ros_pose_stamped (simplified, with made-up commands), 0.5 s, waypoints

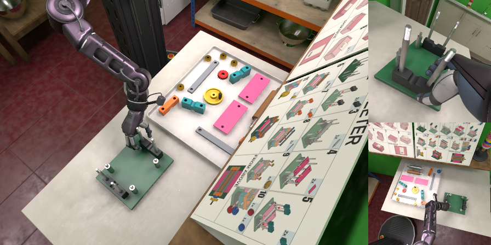R 466 -542 52, 32 -2 -95, -2 -100 2, 41, tips 13 13 105, 20 66 106, 6 66 106, -8 33 56, -18 33 50. Base. Camera 806 -712 802, -32 35 -88, 79 61 -4
pose: {position: {x: 0.4656, y: -0.5415, z: 0.0517}, orientation: {x: 0.986, y: -0.007, z: 0.164, w: 0.010}}
gripper: {position: 0.0406}
thumb: {thumb_x: 0.0130, thumb_y: 0.0130, thumb_z: 0.1048}
index: {index_x: 0.0201, index_y: 0.0660, index_z: 0.1055}
middle: {middle_x: 0.0056, middle_y: 0.0664, middle_z: 0.1058}
ring: {ring_x: -0.0084, ring_y: 0.0333, ring_z: 0.0556}
little: {little_x: -0.0182, little_y: 0.0333, little_z: 0.0495}
base: {forward: 0.0000, left: 0.0000, turn_left: 0.000}

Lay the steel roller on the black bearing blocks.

pose: {position: {x: 0.4639, y: -0.5282, z: 0.1613}, orientation: {x: 0.986, y: 0.094, z: 0.134, w: 0.015}}
gripper: {position: 0.0409}
thumb: {thumb_x: 0.0131, thumb_y: 0.0125, thumb_z: 0.1048}
index: {index_x: 0.0201, index_y: 0.0660, index_z: 0.1054}
middle: {middle_x: 0.0056, middle_y: 0.0666, middle_z: 0.1058}
ring: {ring_x: -0.0084, ring_y: 0.0334, ring_z: 0.0560}
little: {little_x: -0.0179, little_y: 0.0333, little_z: 0.0492}
base: {forward: -0.0001, left: 0.0000, turn_left: 0.000}
